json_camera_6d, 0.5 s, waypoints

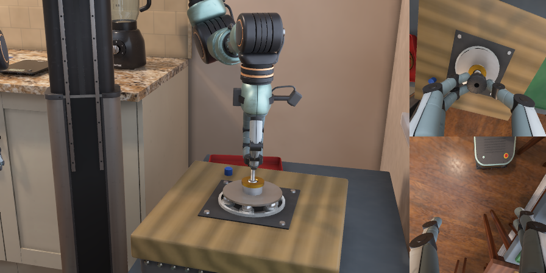R -447 47 933, -1 94 33, 99 -5 16, 126, tips 0 -75 146, 12 74 147, -12 74 147. L 93 39 995, -1 94 33, -4 33 -94, 26, tips 0 22 145, 12 -21 146, -12 -21 146. Base. Camera 561, 1 -94 -33
{"right": {"position": [-0.447, 0.047, 0.933], "rotation": [-0.170, -0.327, 0.930, 0.985, -0.047, 0.163], "gripper": 0.126, "thumb": [0.000, -0.075, 0.146], "index": [0.012, 0.074, 0.147], "middle": [-0.012, 0.074, 0.147]}, "left": {"position": [0.093, 0.039, 0.995], "rotation": [0.999, 0.023, -0.039, -0.044, 0.330, -0.943], "gripper": 0.026, "thumb": [0.000, 0.022, 0.145], "index": [0.012, -0.021, 0.146], "middle": [-0.012, -0.021, 0.146]}, "base": [0.000, 0.000, 0.000]}

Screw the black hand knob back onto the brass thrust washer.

{"right": {"position": [-0.447, 0.047, 0.932], "rotation": [-0.170, -0.326, 0.930, 0.985, -0.048, 0.163], "gripper": 0.126, "thumb": [0.000, -0.075, 0.146], "index": [0.012, 0.074, 0.147], "middle": [-0.012, 0.074, 0.147]}, "left": {"position": [0.093, 0.050, 0.999], "rotation": [0.998, 0.027, -0.048, -0.054, 0.329, -0.943], "gripper": 0.011, "thumb": [0.000, 0.001, 0.137], "index": [0.012, -0.004, 0.140], "middle": [-0.012, -0.005, 0.140]}, "base": [0.000, 0.000, 0.000]}
